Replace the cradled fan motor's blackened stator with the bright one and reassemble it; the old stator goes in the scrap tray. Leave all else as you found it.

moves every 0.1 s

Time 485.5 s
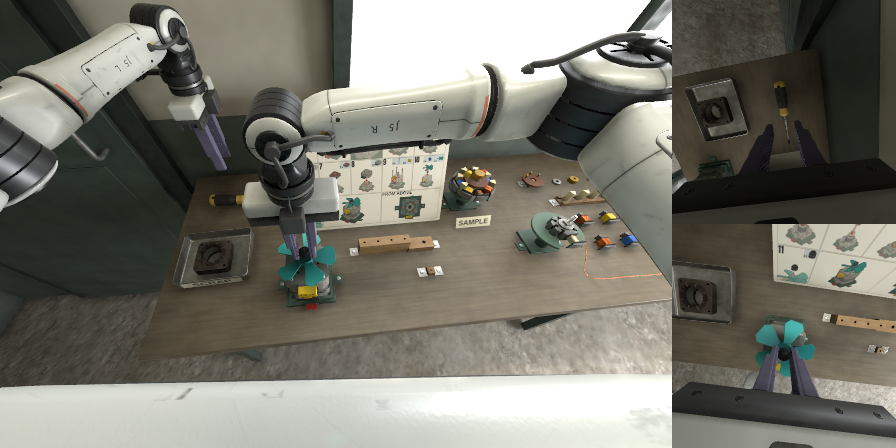C554 R481606309500600499600500509021e555530307 L425602372500600500492500600038e408540299 E499554

hold
hold
R500503500
R500506500
R500507500
R500510500
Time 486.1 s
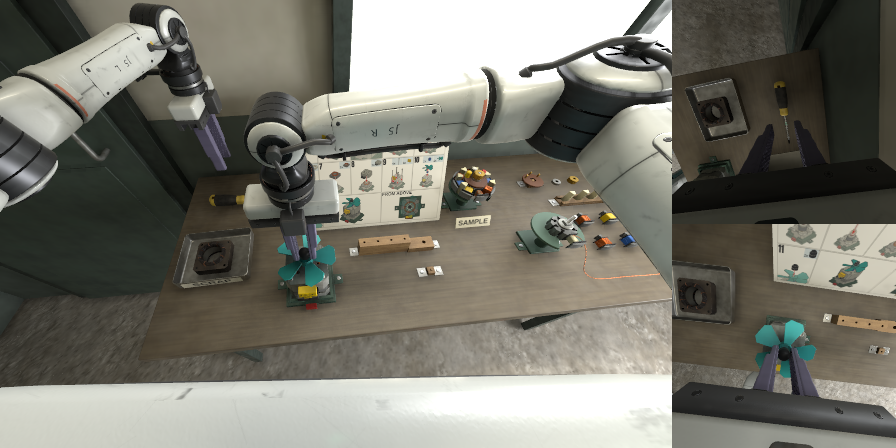C554 R481607309500600500600500509021e555531307 L425602372500600500492500600038e408540300 E499554

R500513500500500500500
R501516500
hold
hold
hold
R502511500
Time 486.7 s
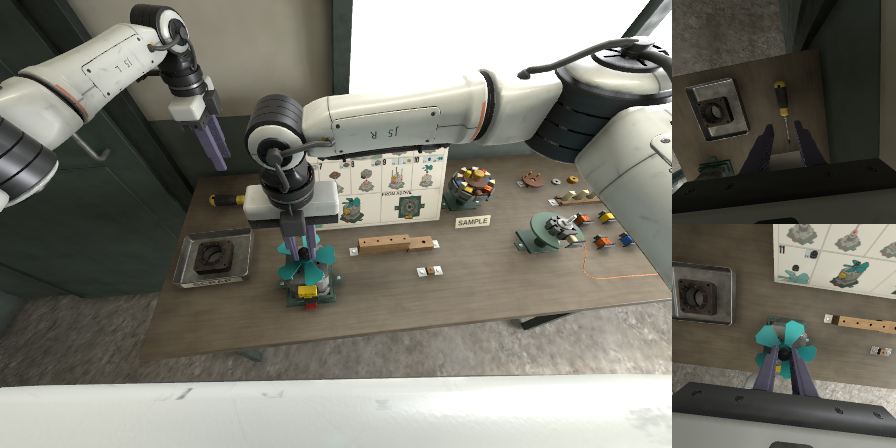C554 R480607310500600501600500509021e555531308 L425602372500600500492500600038e408540300 E499554

R502506500
R501502500
R501498499
hold
R500497500
hold
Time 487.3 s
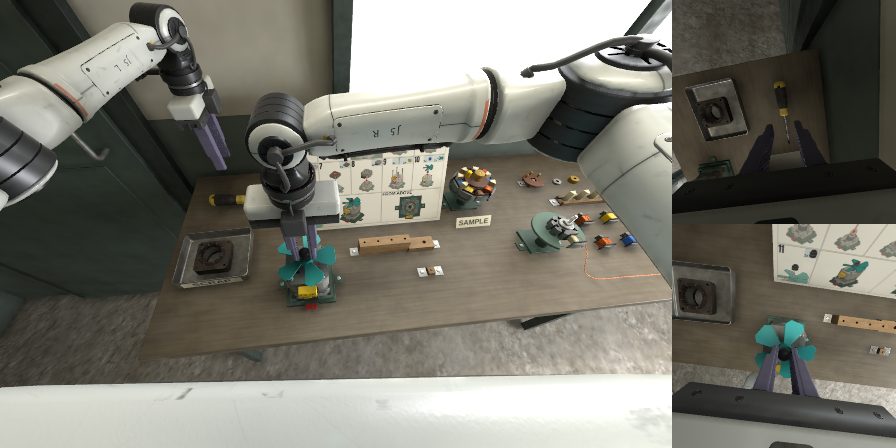C554 R481607309500600500600500509021e556531307 L425602372500600500492500600038e408540299 E499554

R500498500
hold
hold
R500498500500500500513
hold
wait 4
